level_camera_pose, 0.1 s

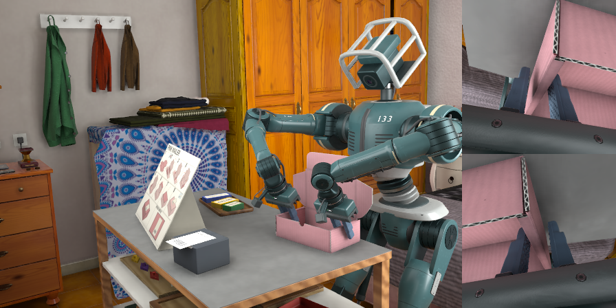R 174 460 1458, 36 88 31, -65 0 76, 24. L 312 461 1298, 35 88 31, -65 0 76, 24. Base. Camera 503, -1 16 99, 100 5 0
R544615615536588531435500576024 L578615575535588531435500576024 B500500500

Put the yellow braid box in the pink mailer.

R543613614535589530435500576064 L577613574534589529435500576024
